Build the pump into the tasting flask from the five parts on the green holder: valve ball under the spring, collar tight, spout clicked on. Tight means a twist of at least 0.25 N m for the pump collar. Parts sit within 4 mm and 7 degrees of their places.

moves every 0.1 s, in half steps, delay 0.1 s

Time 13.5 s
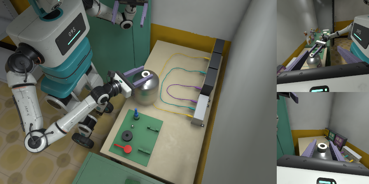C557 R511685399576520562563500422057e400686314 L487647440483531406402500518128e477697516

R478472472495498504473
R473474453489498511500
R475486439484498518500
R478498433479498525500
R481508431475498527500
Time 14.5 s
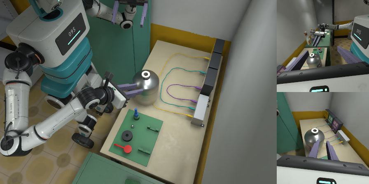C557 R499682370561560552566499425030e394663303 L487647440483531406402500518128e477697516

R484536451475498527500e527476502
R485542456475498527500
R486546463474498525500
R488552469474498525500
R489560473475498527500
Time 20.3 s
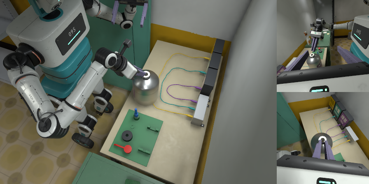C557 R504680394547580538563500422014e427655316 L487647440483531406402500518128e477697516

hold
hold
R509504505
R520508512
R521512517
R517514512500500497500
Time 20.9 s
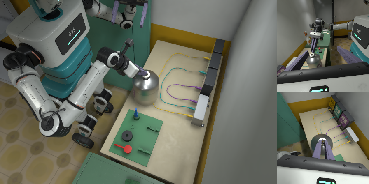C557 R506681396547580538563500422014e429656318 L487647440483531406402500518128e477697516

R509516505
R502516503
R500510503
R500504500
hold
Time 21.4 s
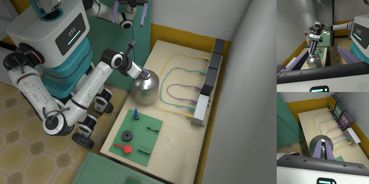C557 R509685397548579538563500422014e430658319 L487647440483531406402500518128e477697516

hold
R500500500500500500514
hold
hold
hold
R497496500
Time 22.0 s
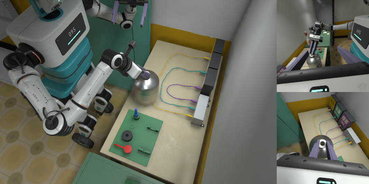C557 R509685397548579538563500422028e430658319 L487647440483531406402500518128e477697516

R496484498
R493470491500500500512
R481472466500504500500
R467482442500508500500
R461498424502512499500
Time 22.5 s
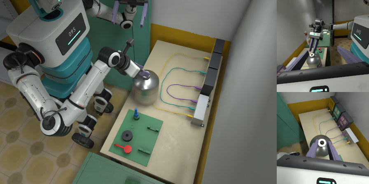C557 R507680394548579538562500421040e428655317 L487647441483531406402500518128e477697516

R460516417502514499500
R461536418500516500500
R463548424500516500500
R469562435502516499500
R474574444502516499500
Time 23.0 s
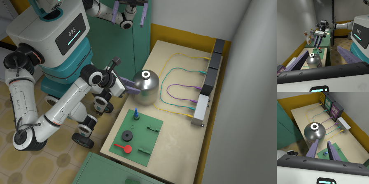C557 R496686372554578531550500414040e406659305 L487647440482531406402500518128e477697516

R479576453500514500500
R483568462500512500500
R489550473500508500500
R491534482500506500500
R495518491
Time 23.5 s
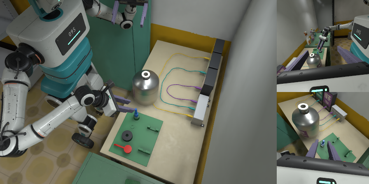C557 R490704360558577525539500408040e389664302 L487647440482531406402500518128e477697516

hold
hold
R508510504
R516520508
R524532511e526512507
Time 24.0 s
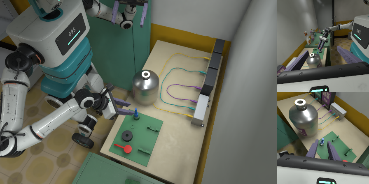C557 R490707360559577524538500408040e388665302 L486647440483531406402500518128e477697516

R529536511
R526532510
R519526508
R514518504
R508512504
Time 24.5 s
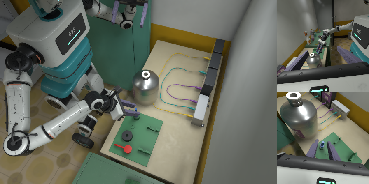C557 R497716362559577524538500408040e395669305 L487647440483531406402500518128e477697516

hold
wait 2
R500500500500500500460
R500500500
hold
hold
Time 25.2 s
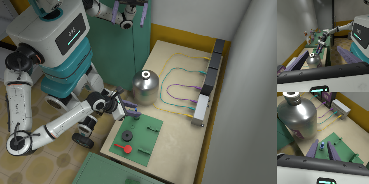C557 R498717363559577524538500408040e396670305 L487647440483531406402500518128e477697516

hold
hold
hold
hold
R500480500
R500456500
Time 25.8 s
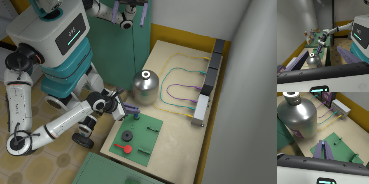C557 R498717363559577524538500408011e396670305 L487647440483531406402500518128e477697516

R500430503498498501500
R499408506500496500500
R501398514501490502500
R502394522501486502500
R503394526500484500500
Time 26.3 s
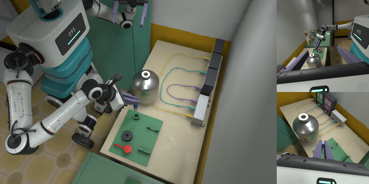C557 R498694365557578527543500410011e400663304 L487647440483531406402500518128e477697516

R501396530499484498500
R501400540500484500500e547454511
R502408554502482499500
R506432572502482499500
R507458581500486500500
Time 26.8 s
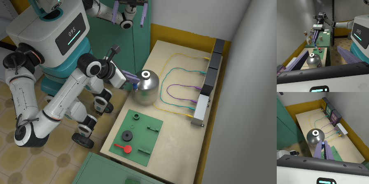C557 R498667377552577536557500418011e413651307 L487647440483531406402500518128e477697516

R505478568500490500500
R502488544502494499500
R500494520502496499500
hold
hold
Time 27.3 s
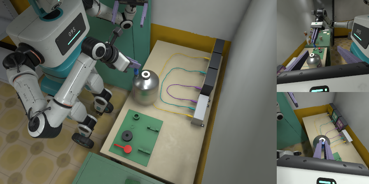C557 R499662390549577540563500422011e424647313 L487647440483531406402500518128e477697516

R512504509
R526508520
R539512530
R544514534499502498500
R536514530
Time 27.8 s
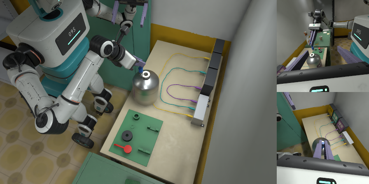C557 R506664395549577540563500422011e429648317 L487647440483531406402500518128e477697516

R525514521
R514516512
R505518503
R503518500
R500516500
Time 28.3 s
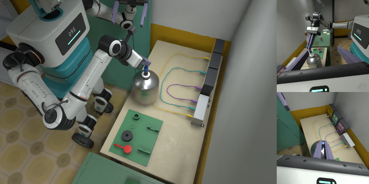C557 R511669399550577539562500422011e433649321 L487647440483531406402500518128e477697516

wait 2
R500500500
hold
R500504500
R500518500
R500532500
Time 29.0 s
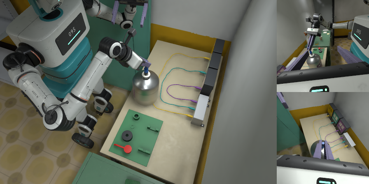C557 R511671399550577540562500422011e433650321 L487647440483531406402500518128e477697516

R500542500
R500546500
R500536500
R500522500500500500529
R499510498
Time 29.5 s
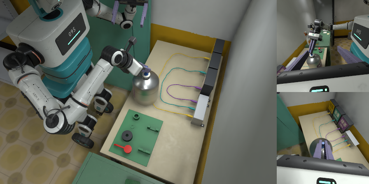C557 R511681399550577540563500422011e431656319 L487647440483531406402500518128e477697516

hold
R500504500
hold
hold
R499498498
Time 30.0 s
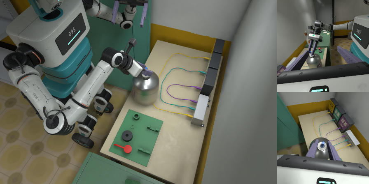C557 R511682399550577540563500422040e431657319 L487647440483531406402500518128e477697516

R491486492
R480470480498500501532
R468466459495496504500
R461470437492492506500
R459492415486486511500
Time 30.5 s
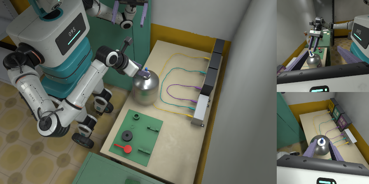C557 R505676392548579539564499423063e428654316 L487647441483531406402500518128e477697516

R463514402481482515500
R466528399480482516500
R466534399478482517500
R467546404476482519500
R468560411475480517500
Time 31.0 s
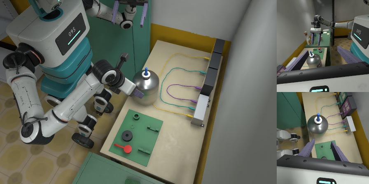C557 R495682365530591530576496435072e417651309 L487647440483531406402500518128e477697516

R471574421475480517500
R474582429477482516500
R479588438478482517500
R481590444478482517500
R483586450478482515500
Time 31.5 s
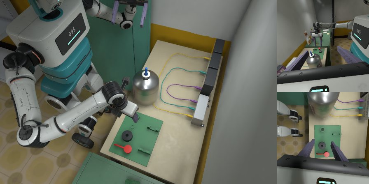C557 R488704345510599513588497452072e413654308 L487647440483531406402500518128e477697516

R484580454481484512500
R488560466486490508500
R493538478491494505500
R497518490494496502500
hold
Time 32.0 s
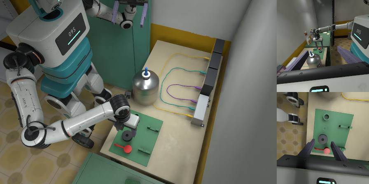C557 R484721335500600500593500462072e414659308 L487647440483531406402500518128e477697516

hold
hold
R500512500
R501528502
R501542502
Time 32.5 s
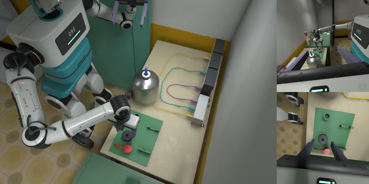C557 R484723335500600500593500462072e414660309 L487647440483531406402500518128e477697516

R501548502
R500544500
R500534500
R501524502
R500514500
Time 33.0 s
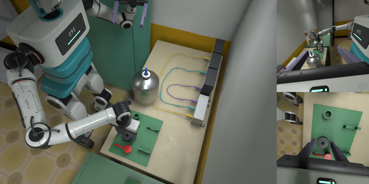C557 R484734336500600500593500462072e414664310 L487647440483531406402500518128e477697516

R500506500
hold
hold
R500500500501500502460
R500500500501500502460
R500500500500500500460
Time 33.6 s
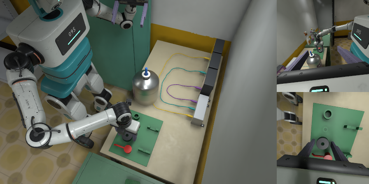C557 R484735336500600500593500462072e414665310 L487647440483531406402500518128e477697516

hold
R500500500500500500460
R500500500500500500490
R500500500500500500490
R500500500500500500490
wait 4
R500482500
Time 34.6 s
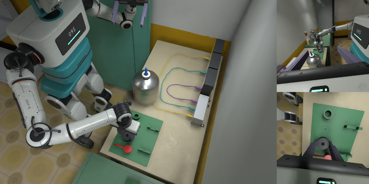C557 R484735336500600500593500462051e414665310 L487647440483531406402500518128e477697516

R501462502500498500500
R505438509500488500500
R510420520500478500500
R515408526500472500500
R517404528500468500500e534452511
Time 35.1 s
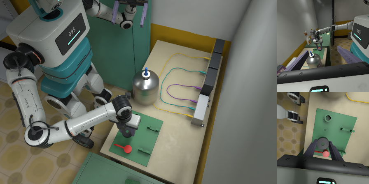C557 R486722338500600500596500471051e416660310 L487647440483531406402500518128e477697516

R517404528500464500500
R516406530501464502500
R519410534501466502500e535438521 Le500500500
R521414537498466501500e533422525
R524420540500466500500e532422531
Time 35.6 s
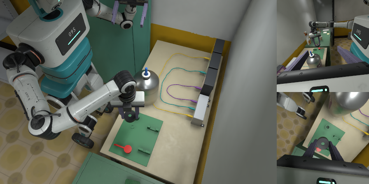C557 R490696346500600501600500504051e425646314 L487647440483531406402500518128e477697516

R527428545500464500500e532430538
R532438551502464499500e532434544
R536446558502466499500e538450552
R539456566499466498500e544468559
R543466573499466498500
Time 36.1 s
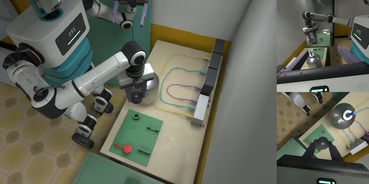C557 R499677359499600500593500537051e435627325 L487647440483531406402500518128e477697516

R547476580500466500500
R550484583502466499500
R549488578500468497500
R543488571499470498500
R532492554499478498500
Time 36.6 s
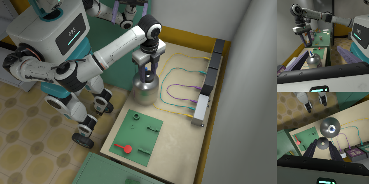C557 R512670381499600500576501565051e448623348 L487647440483531406402500518128e477697516

R520494535500486497500
R510498515
hold
R502500499
hold
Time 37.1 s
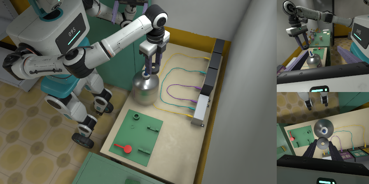C557 R517669390500600500568500574051e452622359 L487647440483531406402500518128e477697516

hold
R490508510
R480516520
R473522527500498503500
R468526530
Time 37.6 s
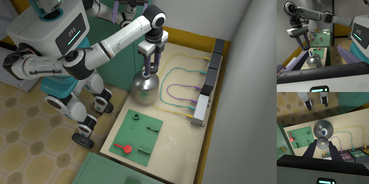C557 R515670392500600500568500574051e451623357 L487647440483531406402500518128e477697516

R471526525
R481522515
R491518507
R497518505
R500518503
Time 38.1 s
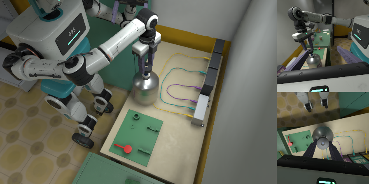C557 R509677397499600500567501574051e451626353 L487647440482531406402500518128e477697516

R500516500
hold
hold
R500500500
hold
R500502500500498500500
